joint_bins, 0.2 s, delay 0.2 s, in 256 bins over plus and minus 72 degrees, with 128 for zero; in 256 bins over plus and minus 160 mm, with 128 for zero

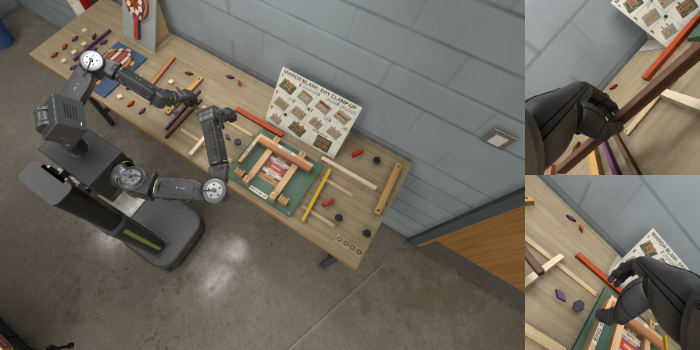R joints 88 69 -74 115 69 -77 46, 522 -290 231, 0 0 -100, 100 0 0, 46, tips 13 10 104, 20 69 105, 6 69 105, -8 34 56, -18 33 50. L joints 103 16 -116 102 41 -57 95, 566 -35 127, 22 -6 -97, -94 26 -23, 7, tips 13 -29 104, 20 -49 105, 5 -49 105, -9 -36 47, -19 -35 43. Torso joints 736. Base. Camera -8 -834 1355, 33 22 -92, 55 -84 0

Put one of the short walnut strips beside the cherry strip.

128 128 128 128 128 128 128 144 128 128 128 128 128 128 128 128 128 128 128 128 128 128 128 128 128 128 128 128 128 128 0 128 128 128 128 128 128 128 128 128 128 128 128 128 128 128 128 124 96 129
